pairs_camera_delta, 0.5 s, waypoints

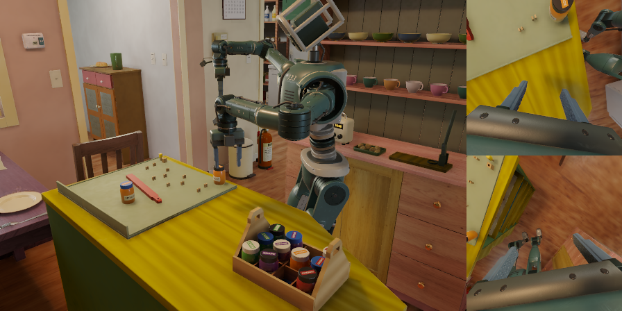R -60 -307 1777, 1 94 34, -2 -34 94, 110. L -19 28 1284, 1 94 34, 98 -8 20, 66. Base. Camera 624, -1 -94 -34

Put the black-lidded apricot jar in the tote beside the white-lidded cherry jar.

R: position x=+0 y=+0 z=+0 rotation rx=-0.1 ry=+0.0 rz=+0.0 | L: position x=-34 y=-34 z=+141 rotation rx=+0.8 ry=+0.3 rz=+0.5 | base forward=+0 left=+0 turn_left=+0.0
